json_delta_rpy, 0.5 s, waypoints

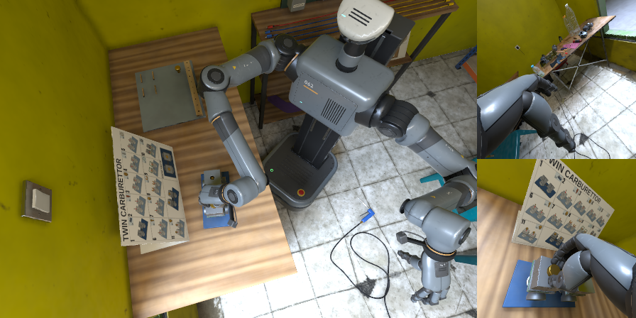R 628 -82 143, 1 0 -100, 44 -90 0, 20, tips 14 27 124, 25 64 124, 6 63 124, -14 42 57. L 422 509 239, 1 0 -100, -64 -77 0, 96, tips 17 13 122, 29 -106 123, 6 -107 125, -18 -107 121. Base. Camera 710 149 1064, -27 -28 -92, -66 75 -3

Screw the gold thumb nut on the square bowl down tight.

{"right": {"position": {"x": 1.3, "y": 0.7, "z": 0.0}, "rotation": {"roll": -0.1, "pitch": 0.6, "yaw": -12.8}, "grip": 0.06, "thumb": {"thumb_x": 5.4, "thumb_y": 12.9, "thumb_z": -2.9}, "index": {"index_x": 0.1, "index_y": -4.8, "index_z": -1.3}, "middle": {"middle_x": 0.0, "middle_y": -4.0, "middle_z": -1.6}, "ring": {"ring_x": 0.0, "ring_y": 1.0, "ring_z": 0.0}}, "left": {"position": {"x": 1.2, "y": 0.1, "z": -0.3}, "rotation": {"roll": 0.0, "pitch": 0.1, "yaw": 0.0}}}
